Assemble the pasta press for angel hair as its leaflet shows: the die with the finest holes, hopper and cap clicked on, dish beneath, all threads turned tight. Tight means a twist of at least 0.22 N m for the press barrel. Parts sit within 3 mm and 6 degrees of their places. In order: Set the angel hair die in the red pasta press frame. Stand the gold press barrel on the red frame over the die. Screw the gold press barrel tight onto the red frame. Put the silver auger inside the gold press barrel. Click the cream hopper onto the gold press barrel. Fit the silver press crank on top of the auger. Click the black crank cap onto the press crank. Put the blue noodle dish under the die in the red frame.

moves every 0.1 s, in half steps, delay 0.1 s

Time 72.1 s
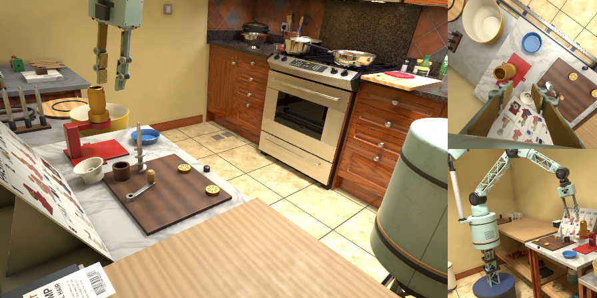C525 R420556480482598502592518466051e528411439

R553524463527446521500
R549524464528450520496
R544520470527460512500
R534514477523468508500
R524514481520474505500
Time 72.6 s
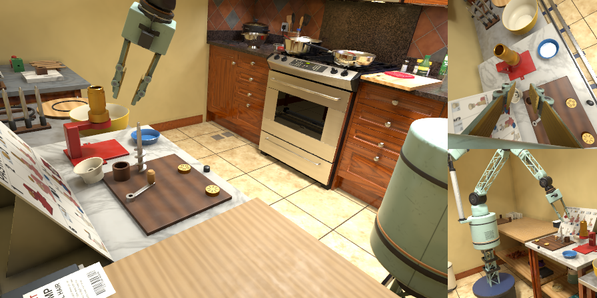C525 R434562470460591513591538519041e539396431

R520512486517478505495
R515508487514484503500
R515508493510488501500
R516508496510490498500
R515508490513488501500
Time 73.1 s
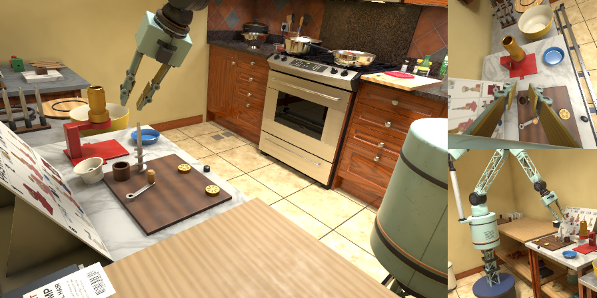C525 R439565465452586518583537542036e540394428

R530514481525476503500
R545522471538464504500
R553530463548458502500
R556536463550458501500
R542540471544468498500
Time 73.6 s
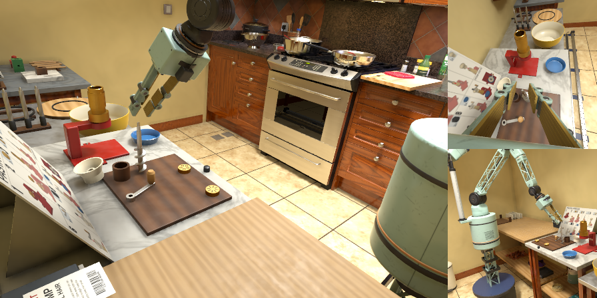C525 R448570459444578527566523571036e537394423

R524538481534476497500
R507530493520486497500
R499518501510494498500
R496508501
hold
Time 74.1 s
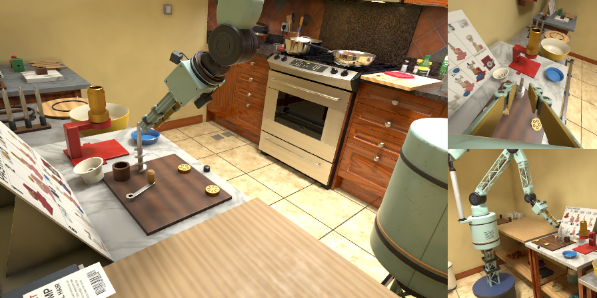C525 R454578455439571535550500587036e528402419

hold
hold
hold
hold
R493508504
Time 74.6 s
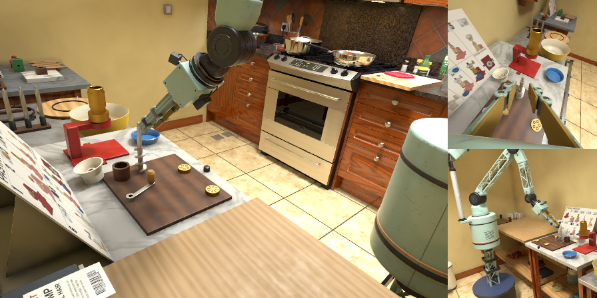C525 R453578454439571535550500587036e528403419

R483518509501498501500
R473530513
R469536514500498500500
R469534514
R475530514500498500494
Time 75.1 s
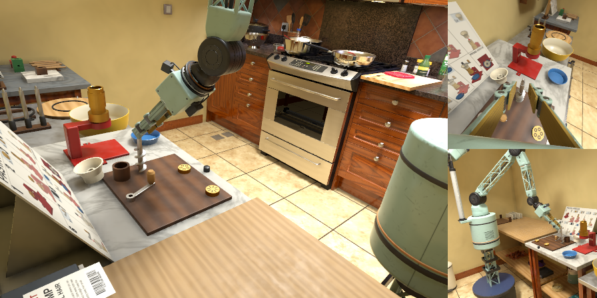C525 R447585458439571535549499587036e524409421

R482520510
R490512507
hold
hold
R500500500
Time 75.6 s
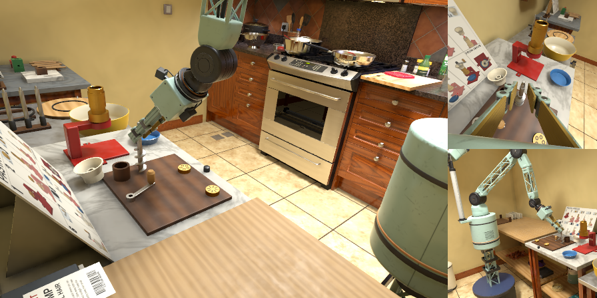C525 R444589460438571534548499588030e520414424

R500500500500498500470
R500500500
R500500500
hold
hold
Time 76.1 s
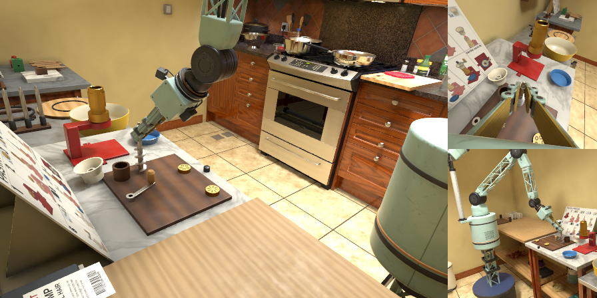C525 R444589460438571534548499588013e520414424

hold
R500490500
R500476500
R497448503
R493422507500502500500
R482402516507504501500
R468392524513506501500
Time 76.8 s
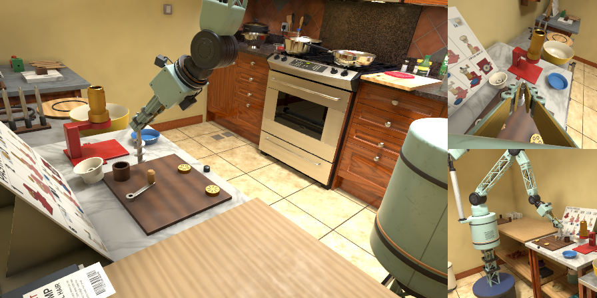C525 R443579460438571534548499588013e527405423

R456392530517510500500
R452396534516514498500
R449404534513514498500
R452412534510514498500
R451420536504512501500
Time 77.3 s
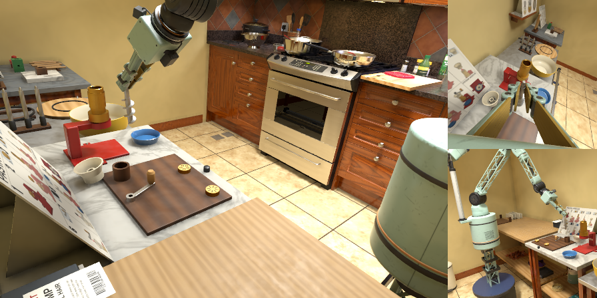C525 R432551469444568547555489583013e538391415

R445424539500510503500
R438434546497508503500
R433444549494508506500
R427456554493506507500
R424468557493504510500
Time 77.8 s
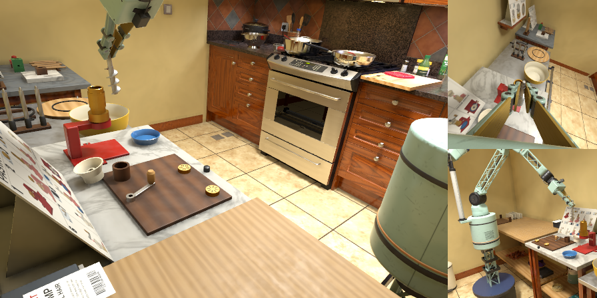C525 R417533481450570550563490577013e540390417

R431480550494502509500
R448494539497500509500
R468500524
R485506513501500504500
R496506501
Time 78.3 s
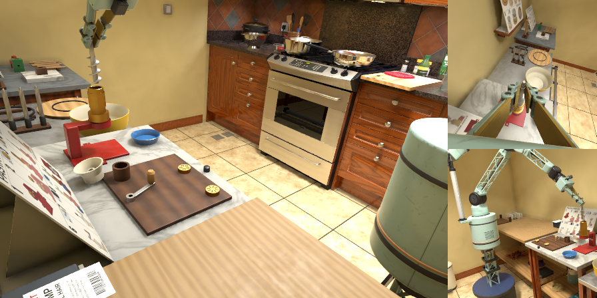C525 R402529493448571547565498576013e535397424

R501502499500500500500
hold
hold
R500500500
hold
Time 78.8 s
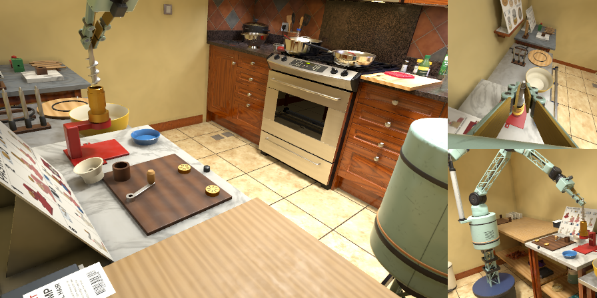C525 R401530493447571547565498576013e534397425

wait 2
R501502501499500501500
R501508501
R501514501499500501500
R501518501499500501500
R501522501
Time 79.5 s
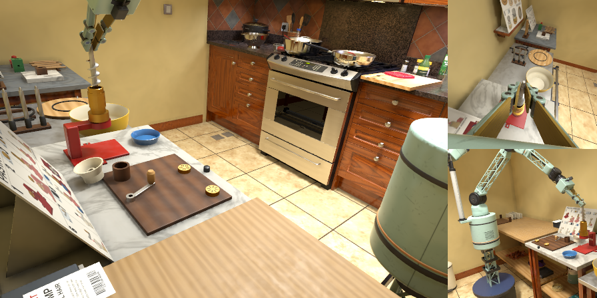C525 R402532493447571547565499576013e534398426

R501526499
R500534497
R500540500
R500544500
R500544500
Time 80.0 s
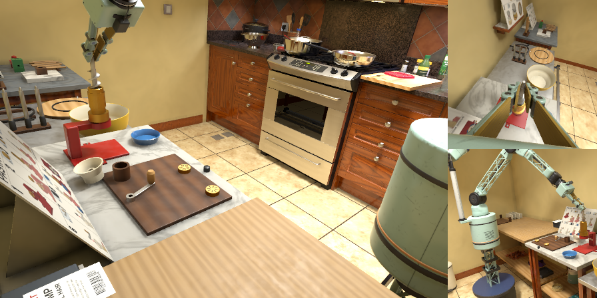C525 R402541493447571546565500576013e530402427

R500546500
R500544500
R500534500
R501524499
R500516500
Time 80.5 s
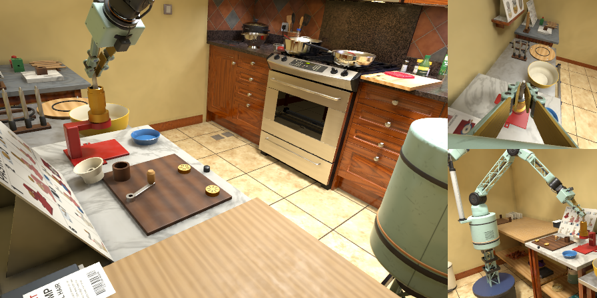C525 R401553493447571546565500576013e525409428

R503506500
hold
hold
R500502500499500499500
hold
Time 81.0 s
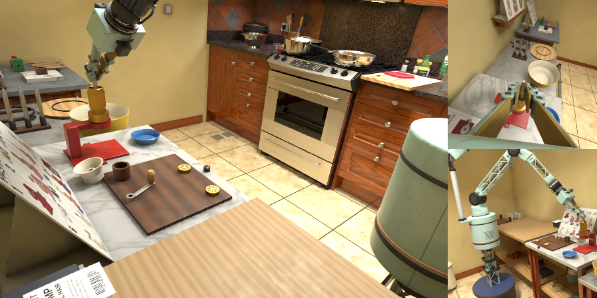C525 R402555493446570546565500576013e525410429

hold
R500500500
hold
hold
hold
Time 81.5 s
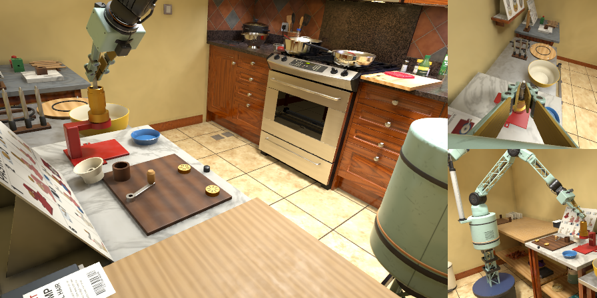C525 R402555493447571546565500576013e525410429

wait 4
R500498500500500500521
R500500500
hold
R500502500
hold
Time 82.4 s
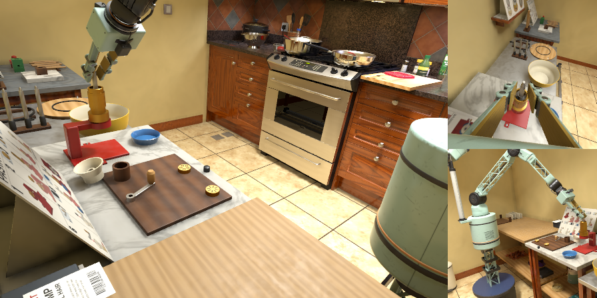C525 R402555493446571546565500576034e525410429

hold
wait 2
R507500493
R518502481
R534510460500498497500
R542526437500496494522
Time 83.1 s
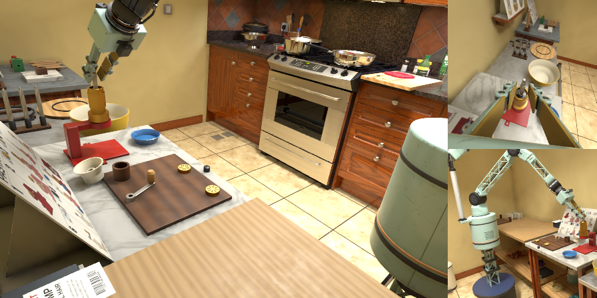C525 R403555492446571546565500576034e525409428

R537550419501494490500
R526568411503494486540
R517580408504492484540
R512582408504490484540
R509580408504490484540
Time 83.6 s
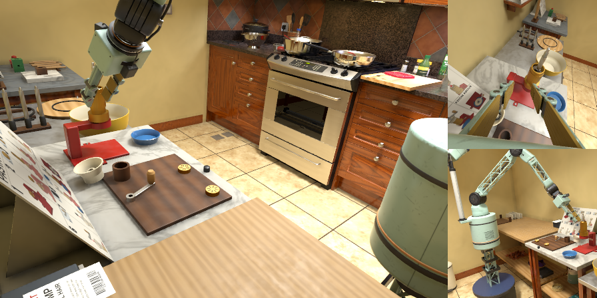C525 R411569470450574544560493580059e521410417

R509580411504490484535
R508576421504490487500
R505572432501490490500
R502560452501494493500
R498546473501496496500
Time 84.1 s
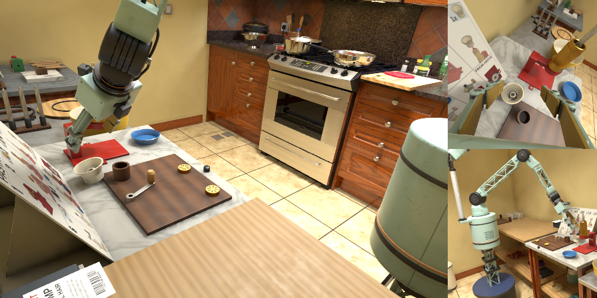C525 R412590447455578543551483584108e511423404

R496532490
R496518499
R499506501
hold
hold
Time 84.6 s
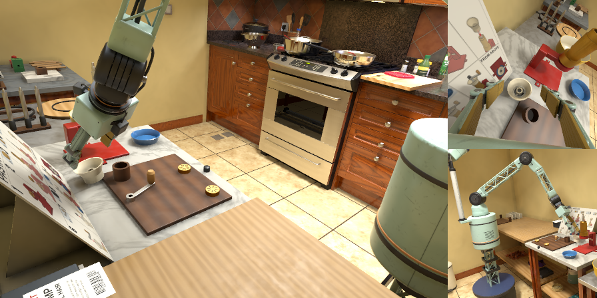C525 R412598444456579543549481585108e507428402

hold
hold
R497510503499500499500
R494522506
R490536507
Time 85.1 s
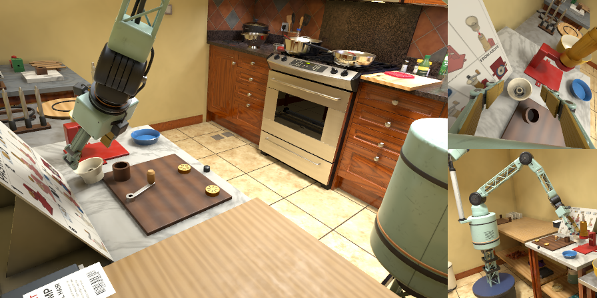C525 R411599444456579542549482585108e507429403

R489542509
R487540510
R490536510499500501494
R492522506
R496514504
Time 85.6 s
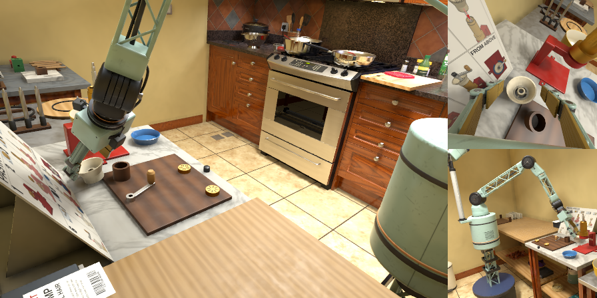C525 R409610447457580542549482585108e502438405

R499506501
hold
hold
R500500500500500500470
hold
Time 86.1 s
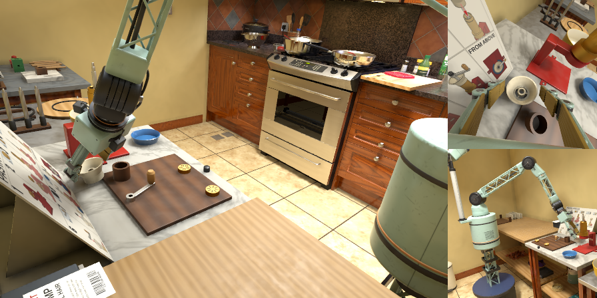C525 R408611447456580542549482585099e501440405

hold
hold
hold
hold
R500488500
R500470503
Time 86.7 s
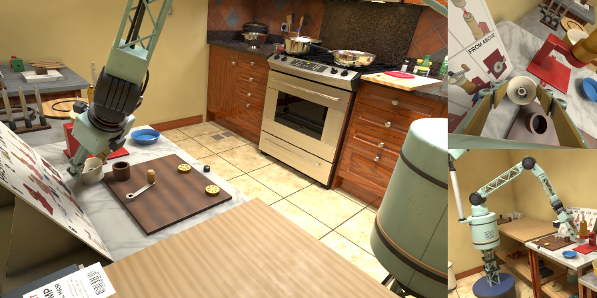C525 R408611447456580542549482585083e501440405

R504436510
R512406520499502501500
R519384532497506503500
R523382542497508503500
R525382546497508503500
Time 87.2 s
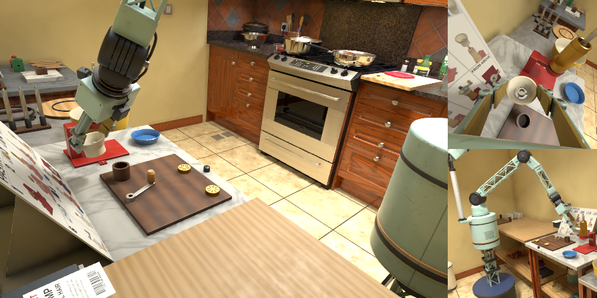C525 R411588452454579542551485584083e510424407

R525382549497508503500
R526382548497508503500
R525382549497508506500
R520380554499508507500
R510386558497508509500
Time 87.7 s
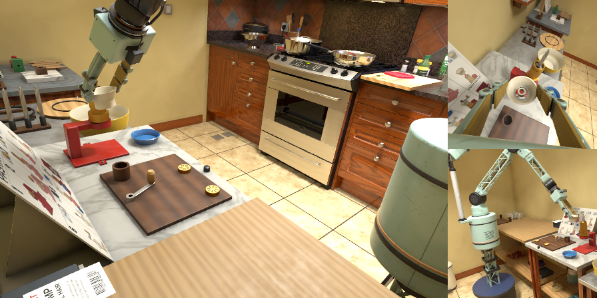C525 R418555465453577542557490581083e529400413

R485398569499508510500
R461412580500508511500
R437438581500508514500
R429458576502506516500
R437478559504504513500
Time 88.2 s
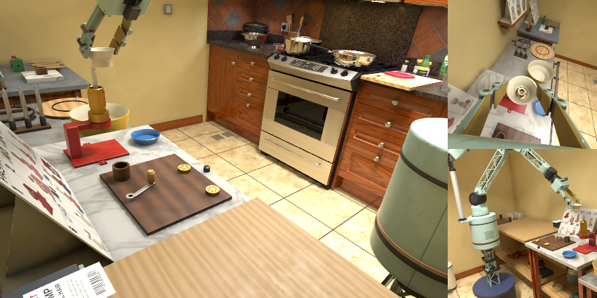C525 R410532485449574544564498577083e539392421

R454490541504502510500
R472498523
R487508510501500504500
hold
hold
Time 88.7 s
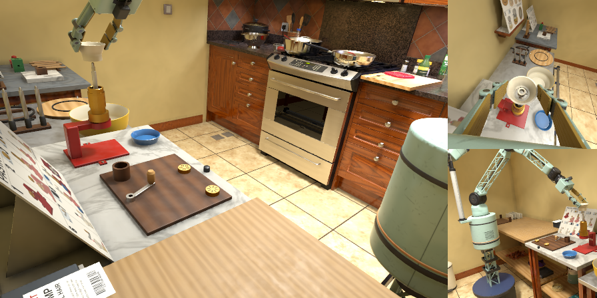C525 R402532493446571546565500576083e535397426

hold
hold
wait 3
R500506500
R500514500
R499526501
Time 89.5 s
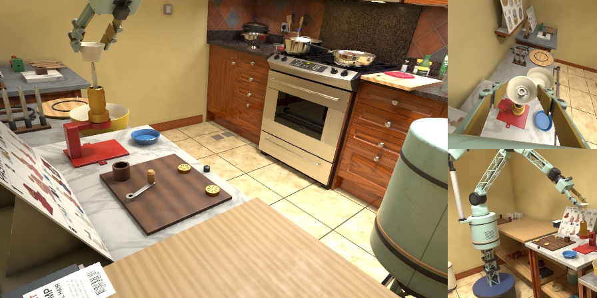C525 R402532493446571546565500576083e535398426

R500534500
R500540500
R500542500
R500538500
R500534500
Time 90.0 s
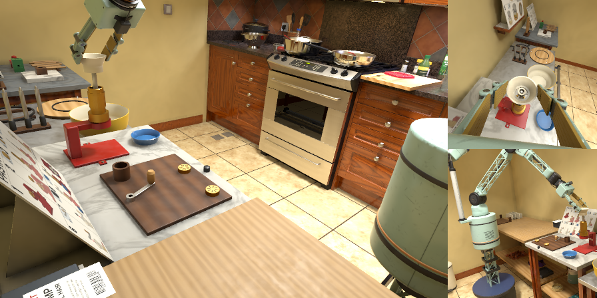C525 R402541493446570546565500576083e531402427

R500536500
R499540499
R499534499
R501528499
R500526500
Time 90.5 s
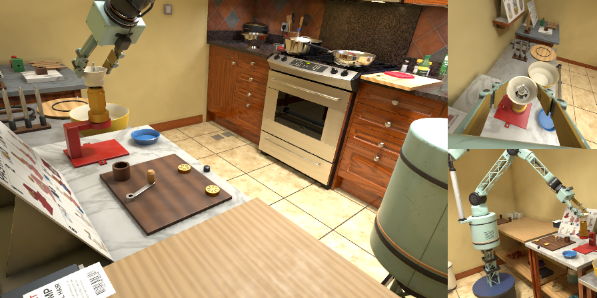C525 R402551493446570546565500576083e526408429

R500522500
R500514500
R500508500
R500506500
hold
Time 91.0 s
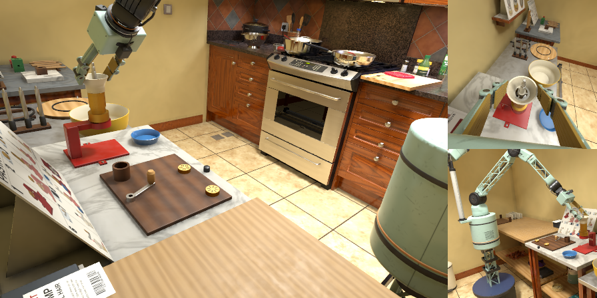C525 R402556493446570546565500576083e524411429

hold
R500506500
R500510500
R500516500
R500520500
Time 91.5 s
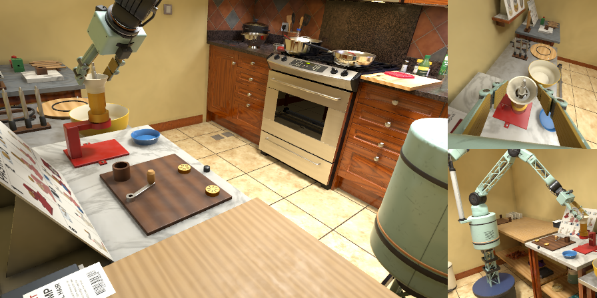C525 R402556493446570546565500576083e524411429

R500524500
R500526500
R500526500
R500524500
R500524500497502494500
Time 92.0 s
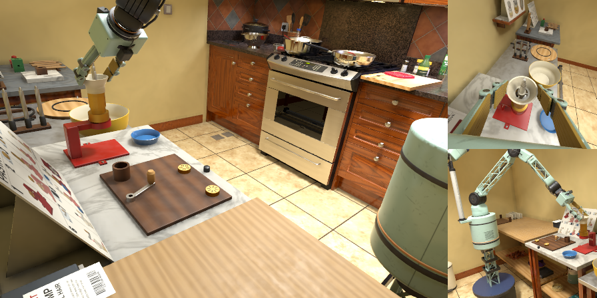C525 R402557493444569546564501577083e524411429

hold
hold
hold
R500516500
R500508500
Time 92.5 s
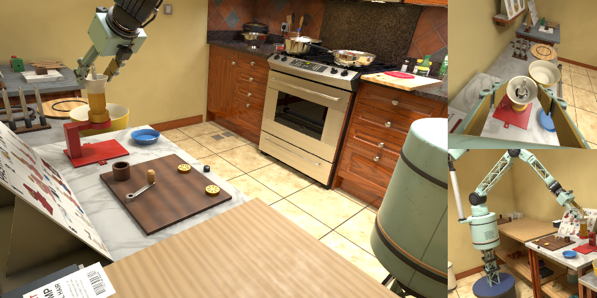C525 R402557493445570546565500576083e524411429

R500502500
R500496500
R500494500
hold
hold
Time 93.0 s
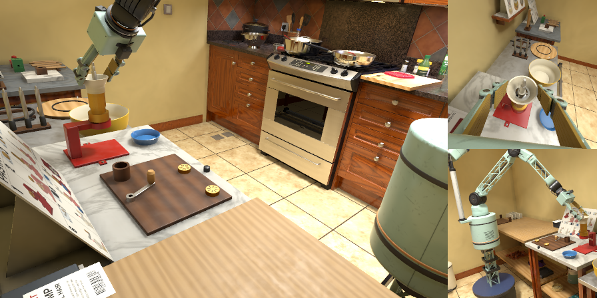C525 R402557493446571545565500576083e524411429

hold
hold
R500496500501500501519
R500498500
hold
R501502499
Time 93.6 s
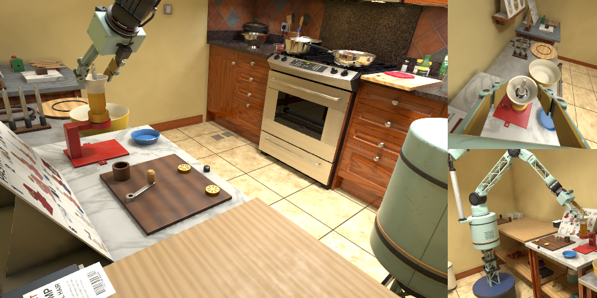C525 R402557493446571546565500576087e524411429

hold
hold
hold
R507502493
R520502483
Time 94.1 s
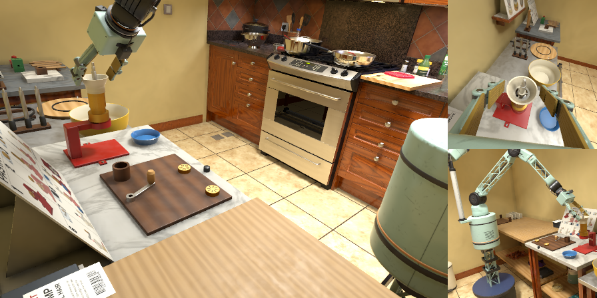C525 R402557493446571546565500576102e524411429

R541508464499504499500
R559516446497508497487
R569532433493514496500
R574548427491522494470
R574558424491526494500
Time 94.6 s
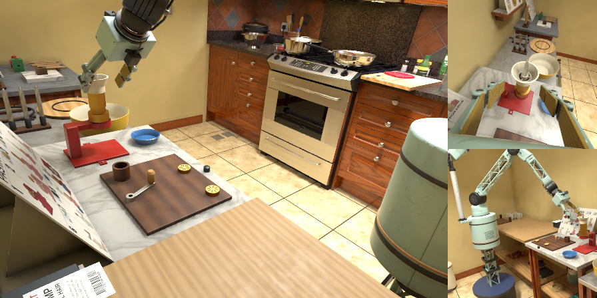C525 R413560481449572546569502573102e526406423

R573560423491530494464
R573560426493532496500
R571562424494534494482
R573562426496534493500
R571562424499532493500
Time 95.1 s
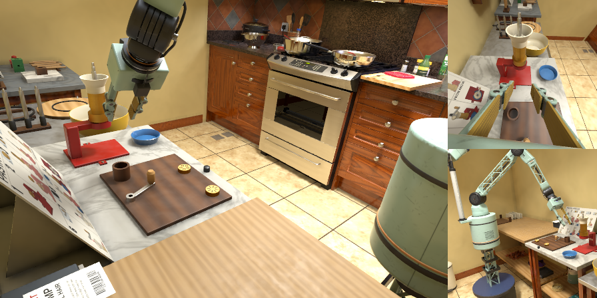C525 R432576460462576553585507552046e521408407

R571562424501530493500
R570560426501528493500
R564560434501524493500
R555556444503520491500
R539552463504516493500
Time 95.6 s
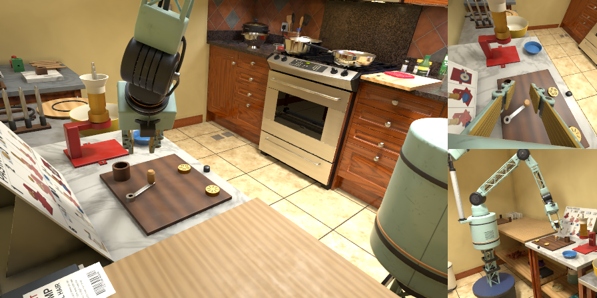C525 R450592440479577560596504529044e513418389

R524544481503512494500
R511530494
R504518501497504497500
R501508501499502499500
hold
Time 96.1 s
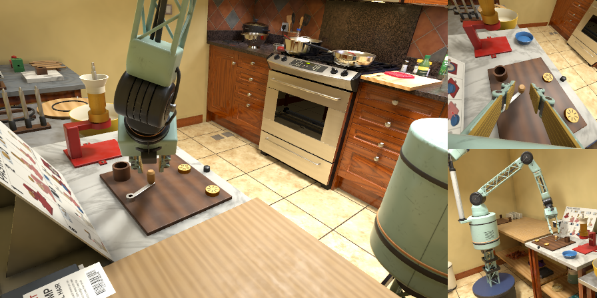C525 R456602434487576563598500520044e507426383

hold
hold
hold
hold
R499508504
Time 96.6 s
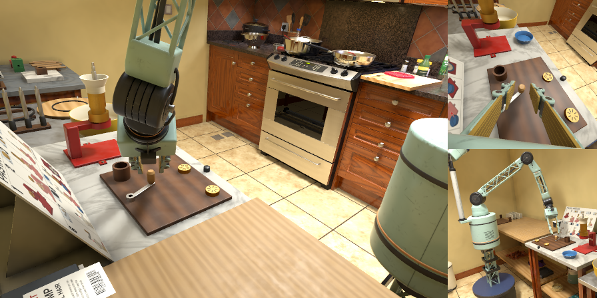C525 R456602434487576563598500520044e507427383

R499518507
R497528511
R496534513
R496536513500502500500
R497530509500502500494
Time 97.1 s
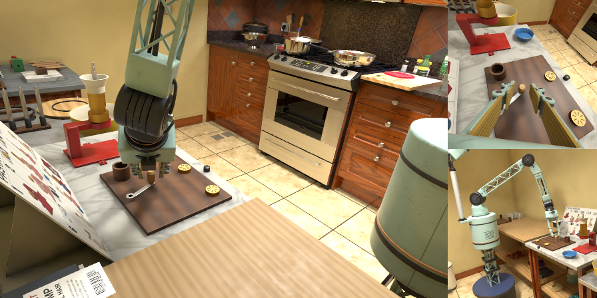C525 R455609437488577563598500519044e504432384

R500520506
R499512504
hold
hold
R500500500
R500500500499500501471
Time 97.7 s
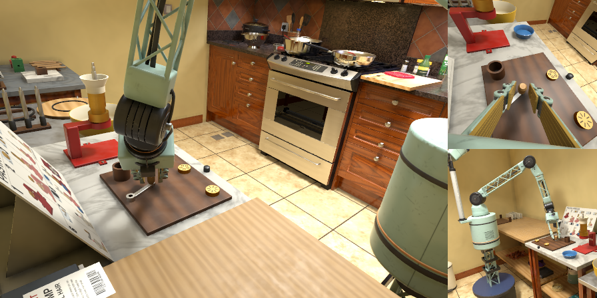C525 R455613438488576563598500519038e502436386

hold
hold
hold
hold
hold
R499488501
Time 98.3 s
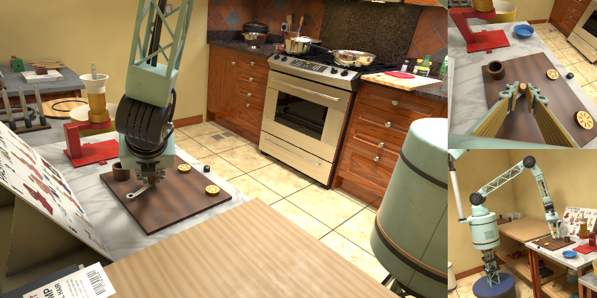C525 R455613438488577563598500519021e502436386

R499470504500498500500
R493436516497496503500
R488410533493492504500
R479396553490486504500
R471396567487482507500
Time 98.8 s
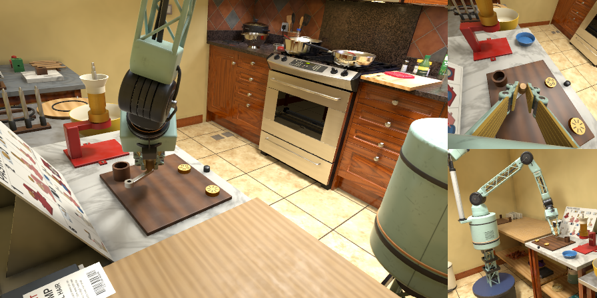C525 R453600442484577561597503522021e509424390

R467398574486478509500
R465398575487474507500
R467398574489470509500
R465398575492468511500
R465398575493466510500
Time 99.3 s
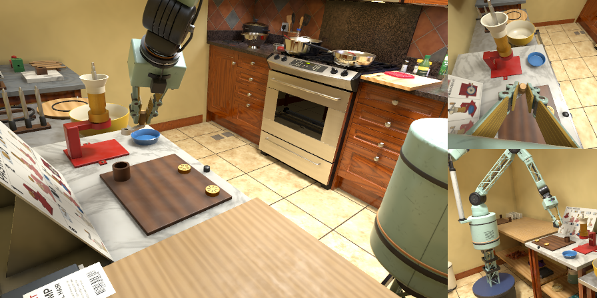C525 R445572462467582546590512543021e529399412

R464400574496464507500
R460406573499464507500
R454414570501466507500
R443430564504468507500
R430440557506468506500
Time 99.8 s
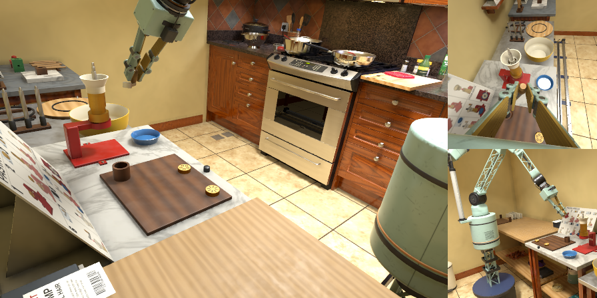C525 R436547482449581530570518569021e547387429

R413452555509468503500
R402458555511466503500
R373454558514464506500
R387478555514462500500
R379470552516468504500
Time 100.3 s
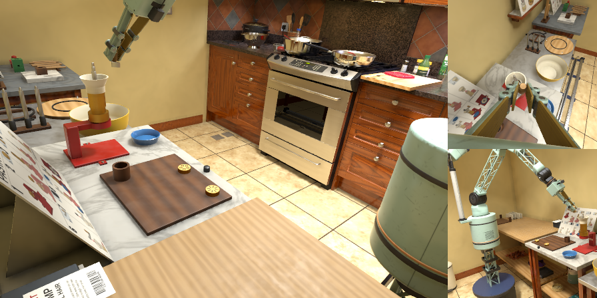C525 R415537498441579519544512589021e545394441

R396482543516472507500
R420492530513480510500
R442502519509488508500
R463508509506492506500
R482510504
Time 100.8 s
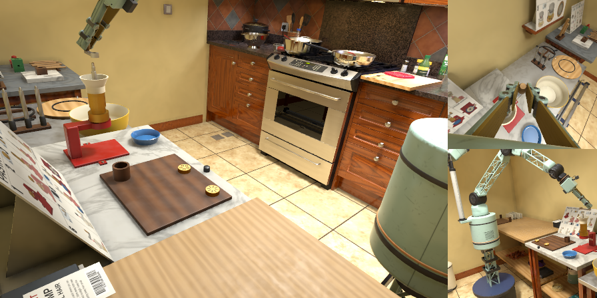C525 R391533510438578513523502597021e534410450

R494508500501498504500
hold
R500500500500500500500
R500500500
hold
